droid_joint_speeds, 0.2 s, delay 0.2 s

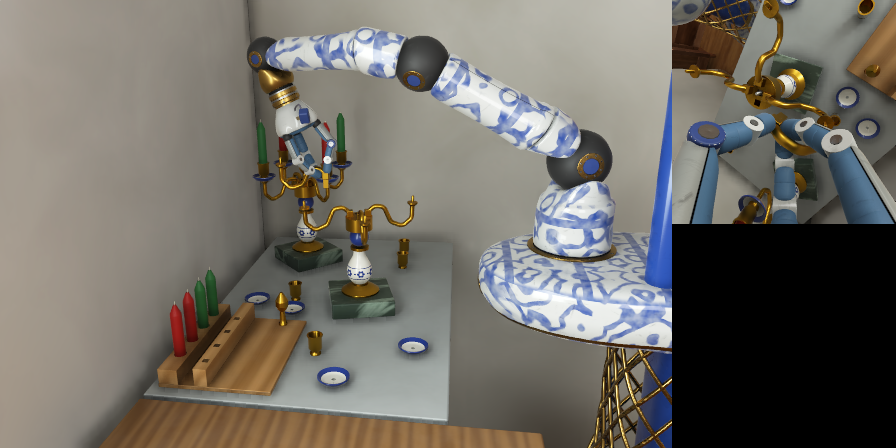R joints -14 54 -45 49 28 110 -20, 559 -36 1111, -39 0 -92, 92 1 -39, 4, tips 0 -18 146, 4 3 146, -6 4 146. Torso joints 587. Base. Camera 258 1178 1395, 21 -93 -30, -98 -21 -3

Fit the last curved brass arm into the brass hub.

[0.04, -0.28, -0.31, 0.66, 0.34, -0.20, 0.86, 1.00, 0.000, 0.000, 0.000, 0.000, 0.000, 0.000, 0.000, 0.000, 0.000, 0.004, 0.000, 0.000, 0.00]
